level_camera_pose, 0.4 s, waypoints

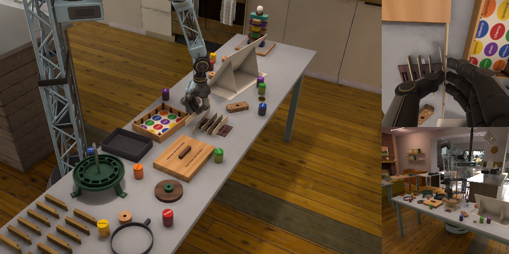R 39 1068 1603, -6 99 9, -84 -9 54, 0, tips 0 -12 175, 30 8 178, 0 9 177, -30 9 177. Base. Camera 1194, 1 59 81, 100 -1 0
R510767651494599509416491554000t500500500i500500500m500500500r500500500 B500500500

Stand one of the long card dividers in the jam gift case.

R469774654496599512420489559000t500517492i500491496m500490496r500490496
